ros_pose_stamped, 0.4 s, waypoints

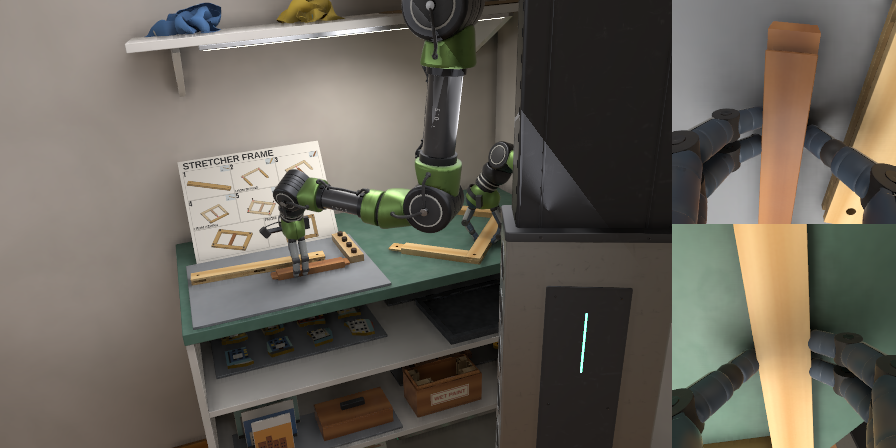R 464 130 20, -2 -7 -100, -27 -96 7, 32, tips 0 -25 145, 12 24 146, -12 24 146. L 237 603 29, -7 -3 -100, 88 47 -7, 24, tips 0 21 144, 12 -21 146, -12 -20 146. Base. Camera -980 188 662, 90 22 -38, 21 -97 -9
right_pose: {position: {x: 0.4643, y: 0.1299, z: 0.0198}, orientation: {x: 0.990, y: -0.135, z: -0.005, w: 0.036}}
right_gripper: {position: 0.0321}
right_thumb: {thumb_x: 0.0000, thumb_y: -0.0248, thumb_z: 0.1451}
right_index: {index_x: 0.0115, index_y: 0.0244, index_z: 0.1456}
right_middle: {middle_x: -0.0115, middle_y: 0.0244, middle_z: 0.1456}
left_pose: {position: {x: 0.2368, y: 0.6025, z: 0.0294}, orientation: {x: -0.511, y: -0.859, z: 0.031, w: 0.020}}
left_gripper: {position: 0.0241}
left_thumb: {thumb_x: 0.0000, thumb_y: 0.0207, thumb_z: 0.1441}
left_index: {index_x: 0.0115, index_y: -0.0205, index_z: 0.1461}
left_middle: {middle_x: -0.0115, middle_y: -0.0204, middle_z: 0.1462}
base: {forward: 0.0000, left: 0.0000, turn_left: 0.000}

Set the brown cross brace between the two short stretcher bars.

right_pose: {position: {x: 0.4648, y: 0.1300, z: 0.0181}, orientation: {x: 0.990, y: -0.135, z: -0.006, w: 0.039}}
right_gripper: {position: 0.0175}
right_thumb: {thumb_x: 0.0000, thumb_y: -0.0048, thumb_z: 0.1381}
right_index: {index_x: 0.0115, index_y: 0.0060, index_z: 0.1392}
right_middle: {middle_x: -0.0115, middle_y: 0.0074, middle_z: 0.1398}
left_pose: {position: {x: 0.2664, y: 0.5759, z: 0.0713}, orientation: {x: -0.513, y: -0.858, z: 0.030, w: 0.016}}
left_gripper: {position: 0.0097}
left_thumb: {thumb_x: 0.0000, thumb_y: 0.0004, thumb_z: 0.1356}
left_index: {index_x: 0.0115, index_y: -0.0035, index_z: 0.1401}
left_middle: {middle_x: -0.0115, middle_y: -0.0023, middle_z: 0.1392}
base: {forward: -0.0001, left: 0.0001, turn_left: 0.000}
